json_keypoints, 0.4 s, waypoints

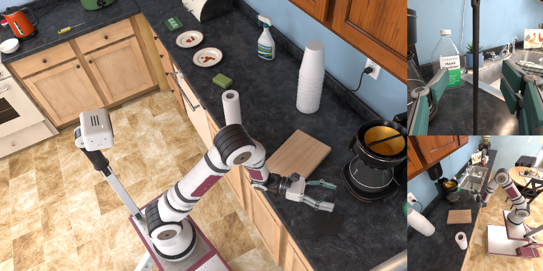R 724 -277 207, 55 -84 0, -84 -55 0, 70. Camera 179 -567 1282, 26 58 -77, 81 -57 -16
{"arm": {"points": [658.4, -176.9, 206.8, 762.0, -252.4, 206.9, 686.7, -302.0, 206.8]}}

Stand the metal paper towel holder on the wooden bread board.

{"arm": {"points": [672.4, -199.9, 184.9, 776.4, -274.9, 184.2, 701.3, -324.8, 184.2]}}
